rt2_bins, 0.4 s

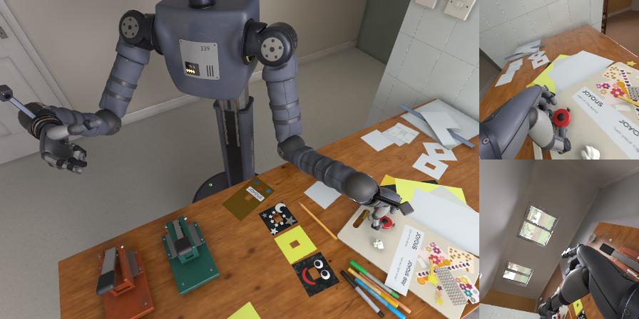R 550 -52 381, -22 97 13, 95 24 -19, 72, tips 15 -12 123, 15 105 124, 6 43 74, -10 40 66, -21 39 60. L 318 625 25, 18 26 -95, 86 -52 2, 31, tips 16 -15 108, 16 -79 108, 6 -44 74, -10 -40 66, -21 -39 60. Camera 819 392 766, -61 -25 -75, -32 95 -6

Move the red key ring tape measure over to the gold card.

0 128 128 128 128 128 128 64 128 128 128 128 128 128 128 128 128 128 128 128 128 128 128 128 128 120 128 128 128 172 128 128 128 128 128 128 128 128 128 128 128 128 128 128 128
